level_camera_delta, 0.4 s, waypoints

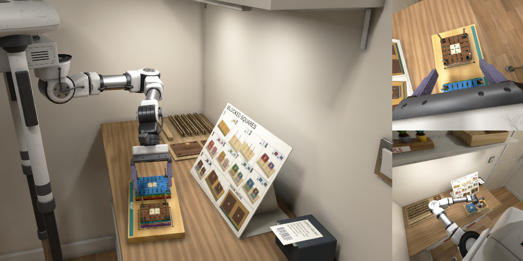R -137 604 1020, 9 82 -57, -99 0 -15, 96. Base. Camera 702, 0 38 92, 100 0 0

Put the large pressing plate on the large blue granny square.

R505486522501500501460 B500500500
